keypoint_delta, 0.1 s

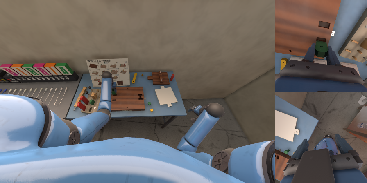R 432 670 218, 15 97 19, 66 5 -75, 94. L -243 771 495, 0 100 0, -100 0 -3, 39. Base. Camera 870, 0 84 54, 100 0 0

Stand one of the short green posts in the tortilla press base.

R500500500 L500500499539500502461500499 B500500500
